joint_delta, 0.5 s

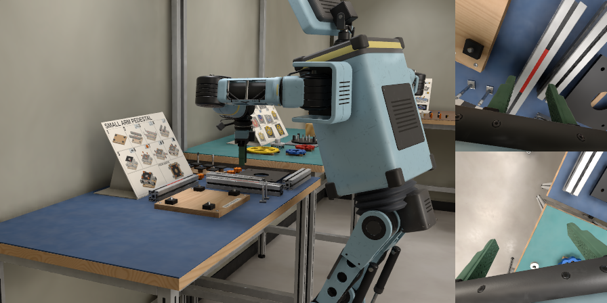R joints 129 96 -106 132 -88 95 -101, 302 -426 213, 0 0 -100, 68 74 0, 110. L joints 108 19 -102 99 87 -77 -71, 442 42 116, -1 0 -100, 47 -88 0, 50. Torso joints 467. Base. Camera -766 1760 525, 59 -79 -17, -80 -60 1

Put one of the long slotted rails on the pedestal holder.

L465480484447473525311500 B500500500
